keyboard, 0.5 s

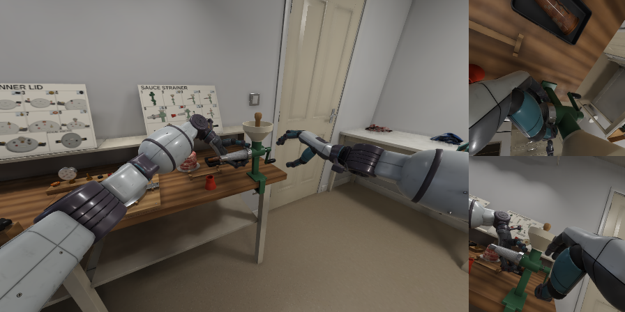R 211 239 595, -55 62 56, -29 -77 57, 76, tips 21 9 153, 30 106 155, 6 106 155. L 52 276 680, 99 7 -9, 6 -99 -11, 54, tips 22 -19 153, 30 -92 155, 5 -93 154. Base. Head -4 23. Camera 1265, 0 39 92, 100 0 0

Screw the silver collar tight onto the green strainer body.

L> r2 i25 j11 x16 thumb 0 -6 -1 index 0 7 -1 middle 1 6 -1
